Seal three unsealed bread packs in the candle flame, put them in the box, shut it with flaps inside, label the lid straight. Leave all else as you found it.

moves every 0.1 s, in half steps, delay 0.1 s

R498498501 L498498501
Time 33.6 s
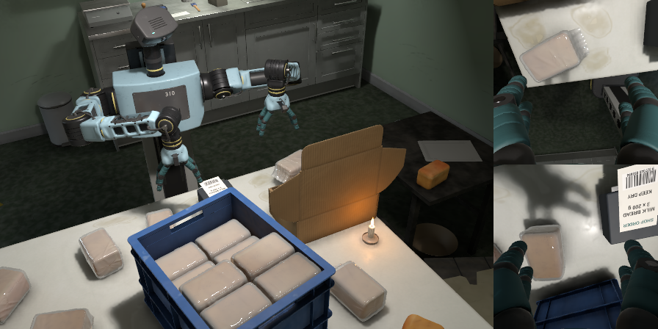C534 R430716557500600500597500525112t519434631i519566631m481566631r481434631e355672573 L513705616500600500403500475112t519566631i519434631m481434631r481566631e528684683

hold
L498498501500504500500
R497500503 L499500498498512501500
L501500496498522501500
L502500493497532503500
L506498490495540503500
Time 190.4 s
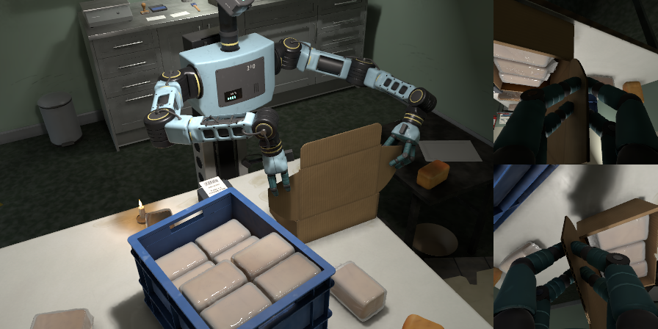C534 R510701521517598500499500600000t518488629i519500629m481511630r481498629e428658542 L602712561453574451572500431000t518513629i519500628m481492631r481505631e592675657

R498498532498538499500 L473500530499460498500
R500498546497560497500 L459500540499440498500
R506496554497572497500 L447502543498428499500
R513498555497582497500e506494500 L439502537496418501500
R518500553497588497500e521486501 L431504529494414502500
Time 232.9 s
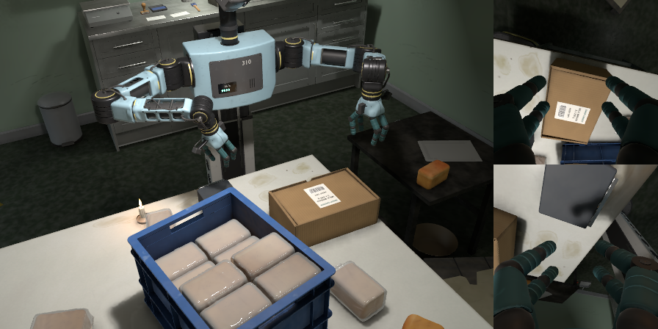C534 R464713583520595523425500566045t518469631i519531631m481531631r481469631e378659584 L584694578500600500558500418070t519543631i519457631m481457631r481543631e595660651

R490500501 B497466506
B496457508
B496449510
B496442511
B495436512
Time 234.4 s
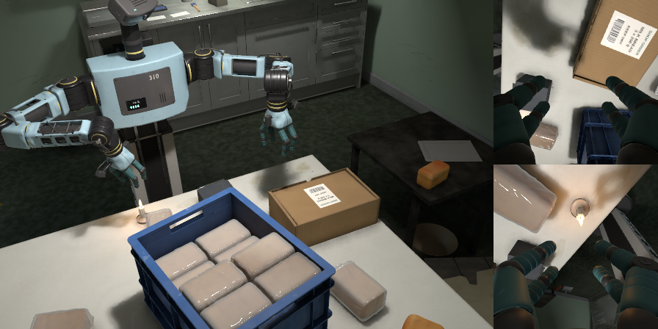C534 R390713559518595525418500557045t518469631i519531631m481531631r481469631e307659552 L510694567501600500566499425070t519543631i519457631m481457631r481543631e516660641

B498479504
B499489502
hold
hold
hold
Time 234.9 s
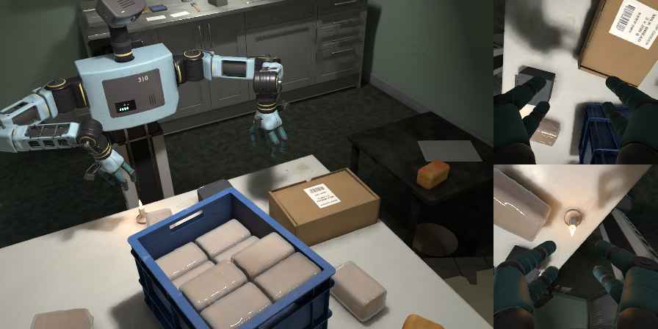C534 R384713557517595526417500556045t518469631i519531631m481531631r481469631e299659547 L504694566501600500567499426070t519543631i519457631m481457631r481543631e507660640

hold
hold
hold
hold
hold
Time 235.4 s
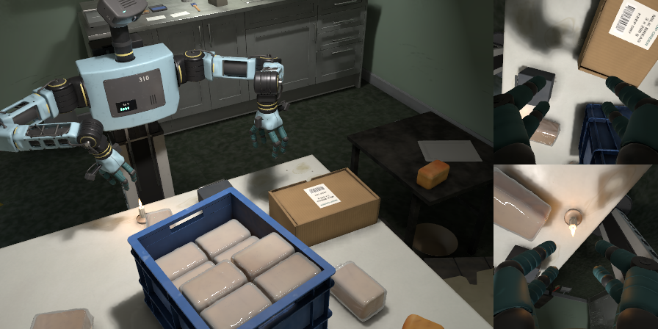C534 R385713557517595526417500556045t518469631i519531631m481531631r481469631e299659548 L504694566501600500567499426070t519543631i519457631m481457631r481543631e507660640

R502542499t500501500i500499500m500498500r500501500
R506584498500498500500t500505499i500493499m500493499r500507499
R507618496t500503500i500497500m500497500r500503500
R508628498t500504499i500495499m500495499r500505499
R507624502t500499500i500501500m500501500r500499500e519540493
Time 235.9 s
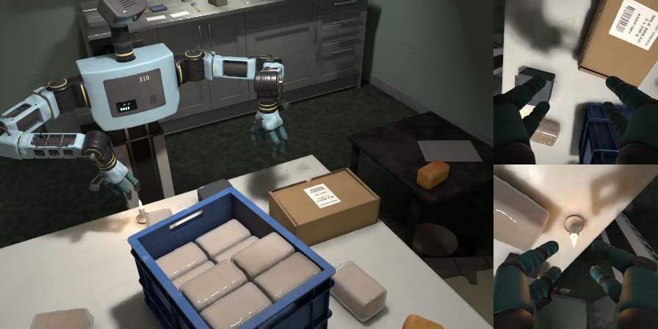C534 R386725556517595526417499555038t518473631i519527631m481527631r481473631e300663547 L504694566501600500567499426070t519543631i519457631m481457631r481543631e507660640

R506616509
R508600514498500499500i500502501
R509586518r500499501
R511568520
R510554520
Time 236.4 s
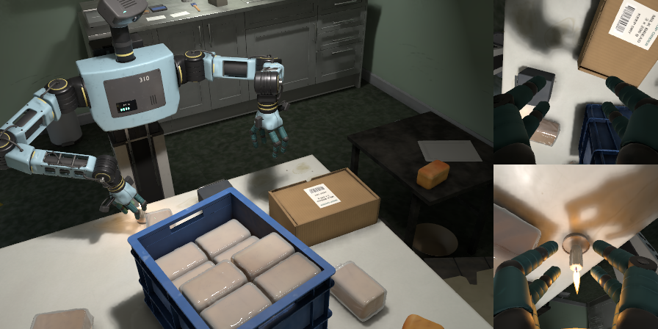C534 R387744557517595526417499555040t518472631i519528631m481527631r481472631e305671546 L504694566501600500567499426070t519543631i519457631m481457631r481543631e507660640

R508534514
hold
hold
Rt500505501i500494500m500495501r500506500
Rt500511501i500488500m500489501r500512500
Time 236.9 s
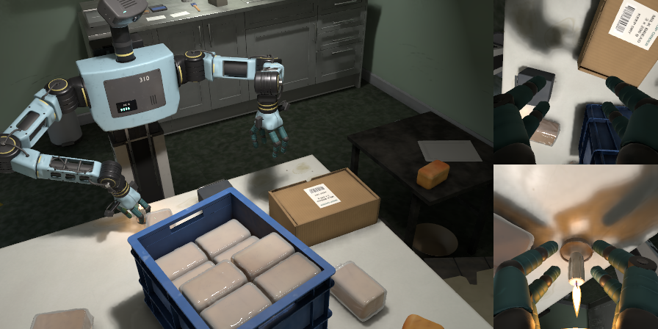C534 R389752560517595526417500555040t518472631i519528631m481527631r481472631e307674545 L504694566501600500567499426070t519543631i519457631m481457631r481543631e507660640

Rt500512500i500488500m500489500r500513500
Rt500509500i500491500m500491500
Rt500505498i500493498m500493498r500507498
Rt500507497i500489496m500489496r500510496
Rt500508497i500488495m500486495r500513495
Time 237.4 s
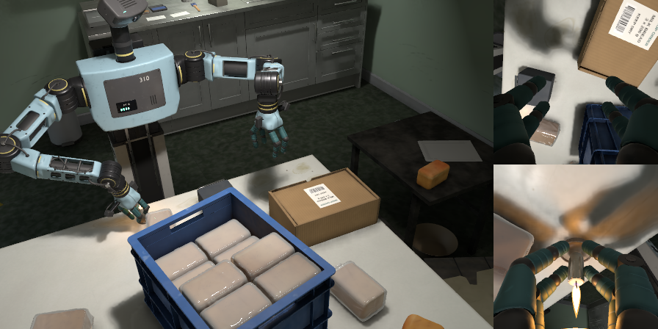C534 R389752560517595526417500555012t518486630i519514630m481516631r481484631e307674545 L504694566501600500567499426070t519543631i519457631m481457631r481543631e507660640

Rm500487495
Rt500503499r500512495
Ri500498499
Rt500495502i500506503m500496499r500504499
hold
Rt500498501i500503501m500494498r500506498
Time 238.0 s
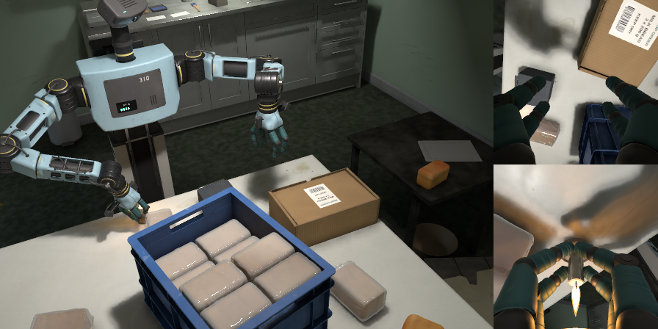C534 R389752560517595526417500555000t518491629i519506628m481515631r481485631e307674545 L504694566501600500567499426070t519543631i519457631m481457631r481543631e507660640

Rt500503499i500496498m500489496r500511496
Rt500505498i500493497m500487495r500513495
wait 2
Ri500498499
Rt500496501i500506502m500496498r500504498
hold
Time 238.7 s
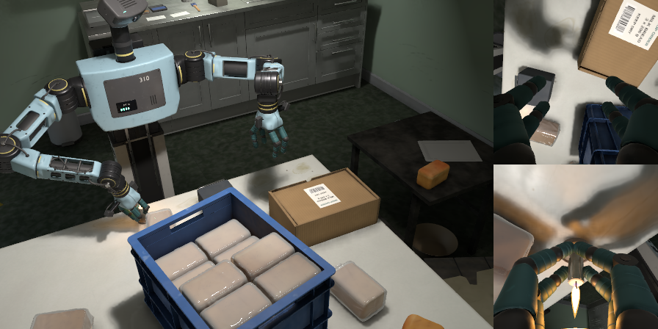C534 R389752560517595526417500555000t518491629i519505627m481515631r481485631e307674545 L504694566501600500567499426070t519543631i519457631m481457631r481543631e507660640

Rt500498501i500504501m500494498r500506498
Rt500503499i500496498m500489496r500511496
Rt500505498i500493497m500487495r500513495
hold
Rt500501499i500497499
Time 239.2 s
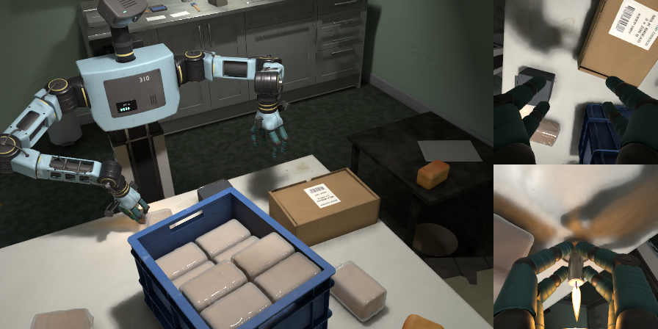C534 R389752560517595526417500555000t518491629i519506627m481515631r481485631e307674545 L504694566501600500567499426070t519543631i519457631m481457631r481543631e507660640

Rt500498501i500502501m500492497r500508497
Rt500496502i500506503m500496499r500504499
Rt500497501i500504502m500494498r500506498
Rt500502499i500498499m500489496r500511496
Rt500504498i500494497m500487495r500513495
Rr500512495
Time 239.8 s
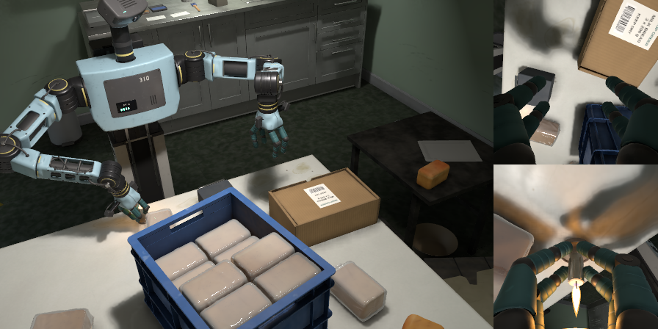C534 R389752560517595526417500555002t518490629i519508628m481516631r481485631e307674545 L504694566501600500567499426070t519543631i519457631m481457631r481543631e507660640

hold
Ri500498499
Rt500499501i500502501m500492497r500508497
Rt500496502i500506503m500496499r500503499
Rt500497501i500504502m500494498r500505498
Rt500502499i500498499m500489496r500511496
Rt500504498i500494497m500487495r500513495
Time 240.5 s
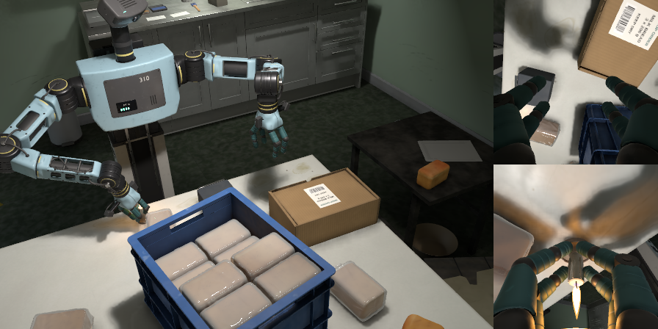C534 R389752560517595526417500555004t518489630i519509629m481516631r481485631e307674545 L504694566501600500567499426070t519543631i519457631m481457631r481543631e507660640

hold
Ri500497499
Rt500501500
Rt500496502i500506502m500496499r500503499
Ri500506502
Rt500499500i500501500m500492497r500508497
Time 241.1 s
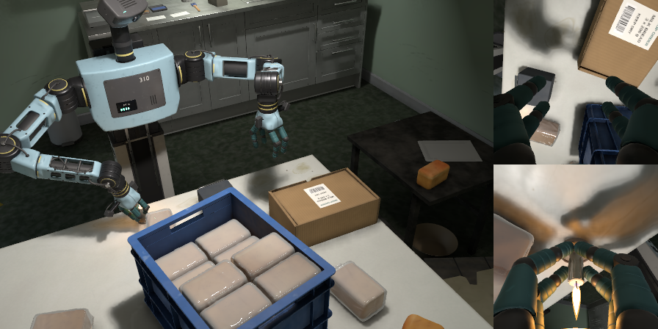C534 R389752560517595526417500555002t518490629i519507628m481516631r481485631e307674545 L504694566501600500567499426070t519543631i519457631m481457631r481543631e507660640

Rt500504498i500495498m500487495r500513495
hold
hold
Rt500501500
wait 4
R498482501
R498460501
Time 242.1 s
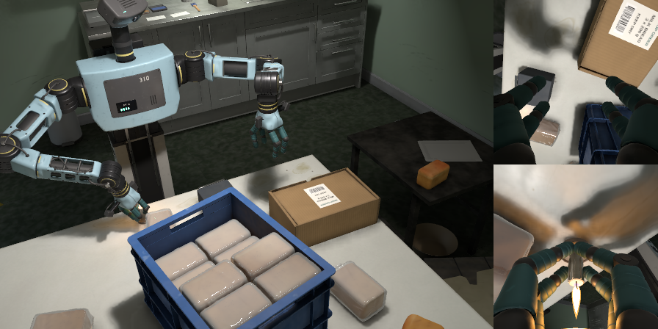C534 R389752560517595526417500555000t518491628i519506627m481515631r481485630e307674545 L504694566501600500567499426070t519543631i519457631m481457631r481543631e507660640

R498436501
R501420502
R501414502500506500500
R504414499500512500500
R510424497502526499500e494470500
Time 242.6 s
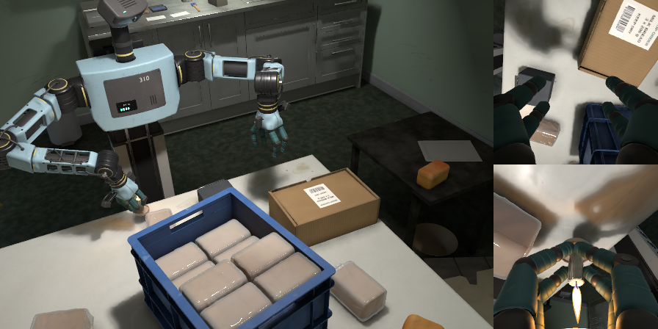C534 R389742560517595525417500556000t518492628i519506627m481515631r481485630e305670545 L504694566501600500567499426070t519543631i519457631m481457631r481543631e507660640

R515434496502536499500e498474499
R519442495502546499500e499474498
R521448494500550500500
R521448492500550500500
R521450492500550500500
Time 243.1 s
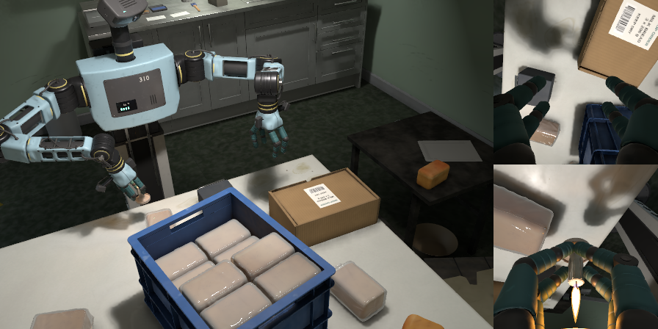C534 R392727559523595521433500574000t518492628i519506627m481515631r481485630e304665545 L504694566501600500567499426070t519543631i519457631m481457631r481543631e507660640

R521448494500550500500
R521452494500548500500
R515464496500536500500
hold
hold
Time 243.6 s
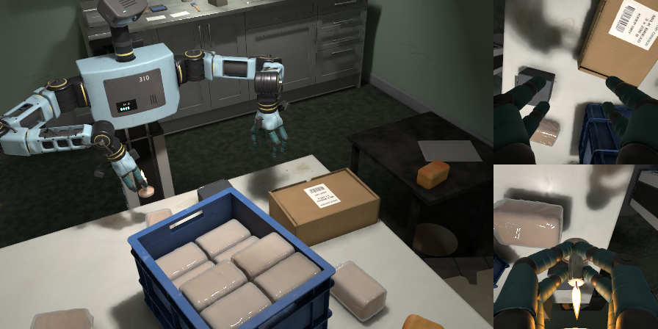C534 R397718557528595512460500592000t518492628i519506627m481515631r481485630e305662545 L504694566501600500567499426070t519543631i519457631m481457631r481543631e507660640

hold
hold
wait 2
B501501502
B502502504
B504502507
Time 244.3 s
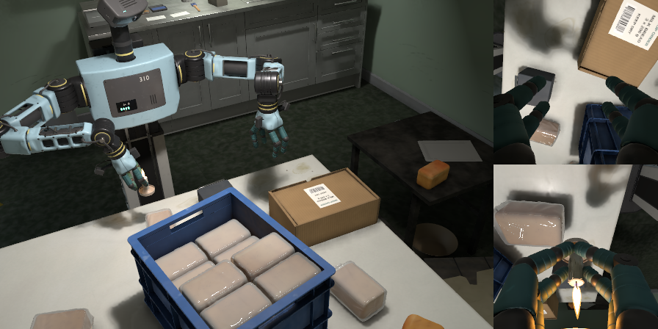C534 R397717557528595511463500593000t518492628i519506627m481515631r481485630e305661544 L504694566501600500567499426070t519543631i519457631m481457631r481543631e507660640

B505503509
B506504510
B506504512
B507505514
B508505515
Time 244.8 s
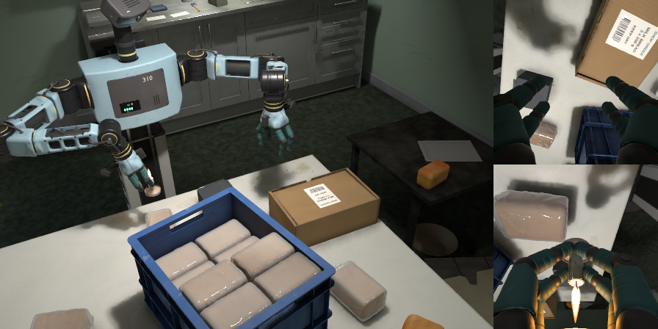C534 R403717556528595512460500592000t518492628i519506627m481515631r481485630e311661540 L509694569501600500570499428070t519543631i519457631m481457631r481543631e510660643

B509506516
B509506517
B509506517
B509506517
B509506517
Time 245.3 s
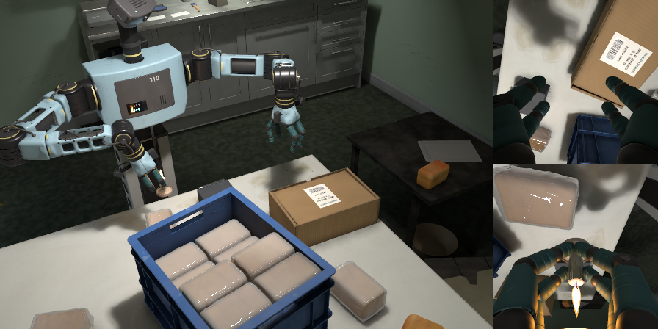C534 R413717554527595514455500589000t518492628i519506627m481515631r481485630e322661534 L518694574501600500574499432070t519543631i519457631m481457631r481543631e514660648

B508506516
B508506515
B507505514
B507505513
B506504511
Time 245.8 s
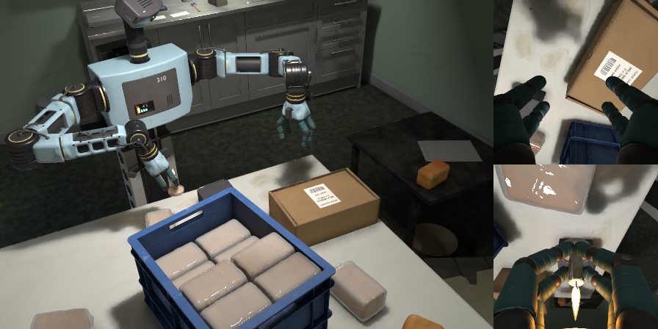C534 R423717554526595515450500587000t518492628i519506627m481515631r481485630e334661528 L527694579501600500577499437070t519543631i519457631m481457631r481543631e519660653

B505503509
B504502507
B503502505
B502501503
hold
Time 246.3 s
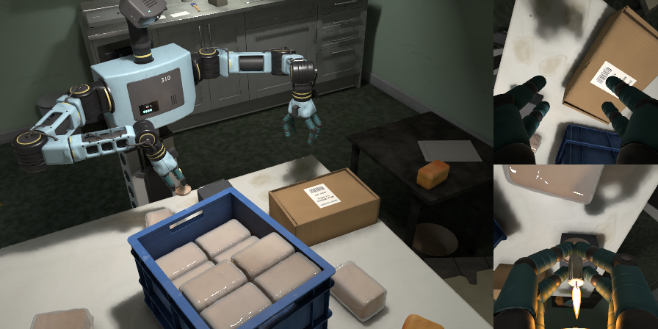C534 R428717554526595516447500585000t518492628i519506627m481515631r481485630e340661525 L531694582501600500579499439070t519543631i519457631m481457631r481543631e521660656

B501501502
B502502504
B503503507
B504503509
B506504511
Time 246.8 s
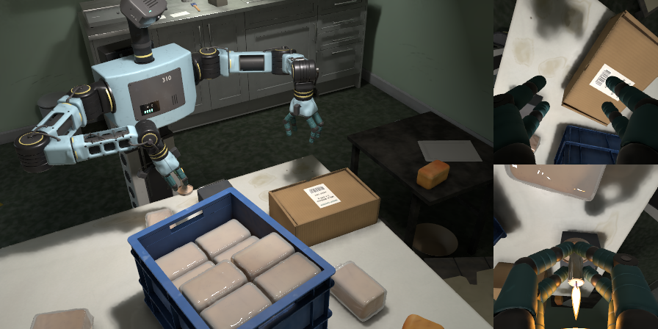C534 R430717554526595516446500584000t518492628i519506627m481515631r481485630e342661524 L533694584501600500580499440070t519543631i519457631m481457631r481543631e522660657

B507504512
B507505514
B508505515
B509506516
B509506517
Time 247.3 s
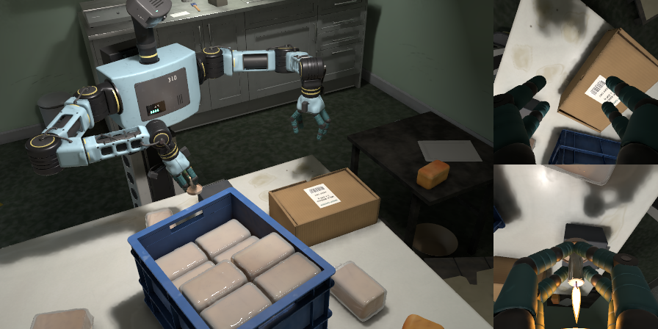C534 R437717554525595518443500582000t518492628i519506627m481515631r481485630e352661521 L539694588501600500582499443070t519543631i519457631m481457631r481543631e525660661

B509506517
B509506517
B509506516
B508506516
B508506515
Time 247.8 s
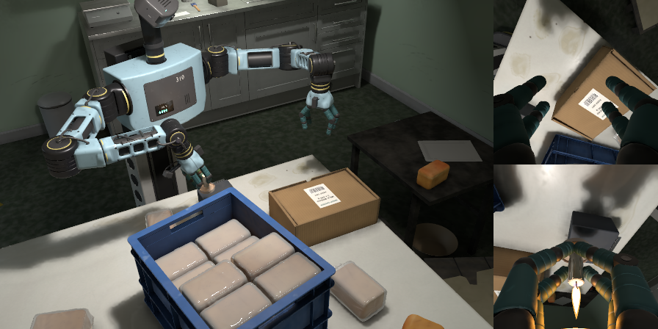C534 R449717555524595519437500578000t518492628i519506627m481515631r481485630e364661516 L548694596501600500586499449070t519543631i519457631m481457631r481543631e529660667

B507505514
B506504512
B505503510
B504503508
B503502505
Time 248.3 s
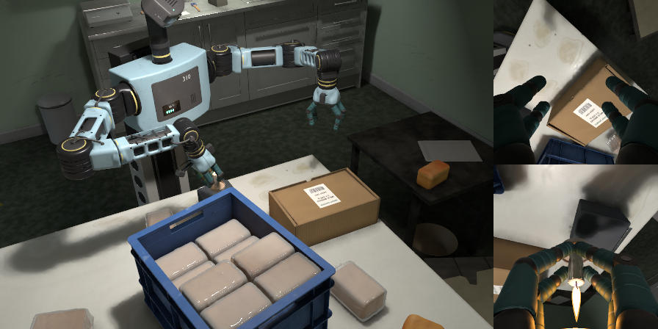C534 R457717556523595520434500575000t518492628i519506627m481515631r481485630e374661514 L554694602501600500588499453070t519543631i519457631m481457631r481543631e531660672

B502501503
hold
B501501502
B502502504
B503502506
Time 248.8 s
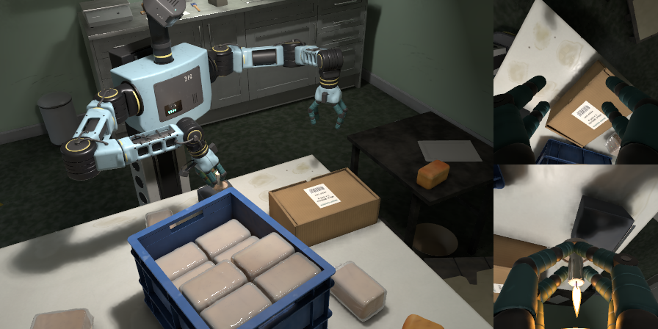C534 R458717557523595520433500574000t518492628i519506627m481515631r481485630e377661513 L555694603501600500589499454070t519543631i519457631m481457631r481543631e532660673

B504503508
B506504510
B507504512
B507505514
B508505515
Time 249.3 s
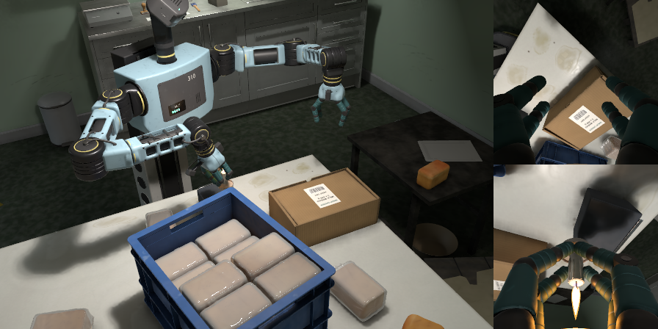C534 R463717558522595521431500572000t518492628i519506627m481515631r481485630e384661511 L558694607501600500590499456070t519543631i519457631m481457631r481543631e534660676

B508506516
B509506517
B509506517
B509506517
B509506517
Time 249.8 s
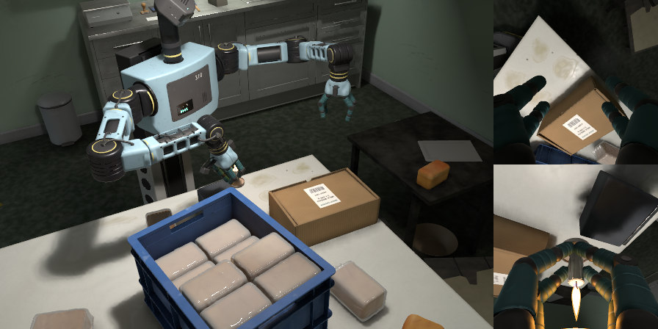C534 R474717560521595522427500568000t518492628i519506627m481515631r481485630e396661509 L566694615501600500593499462070t519543631i519457631m481457631r481543631e536660683

B508506516
B508506515
B507505514
B507504512
B505503510
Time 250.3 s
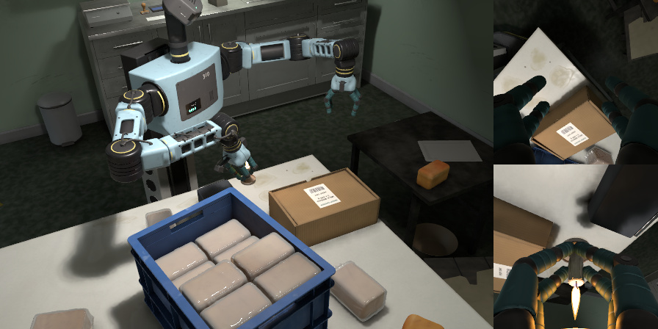C534 R483717563519595523423500564000t518492628i519506627m481515631r481485630e408661508 L572694623501600500595499468070t519543631i519457631m481457631r481543631e539660689

B504503508
B503503506
B503502504
hold
B501500502
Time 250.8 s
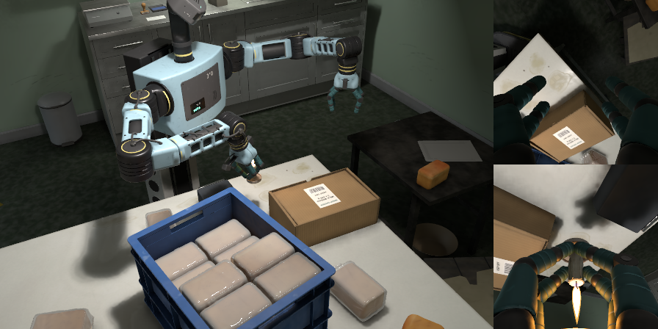C534 R487717565519595524421500561000t518492628i519506627m481515631r481485630e414661507 L575694627501600500595499470070t519543631i519457631m481457631r481543631e540660692

B501501503
B503502505
B504503508
B505503510
B506504512
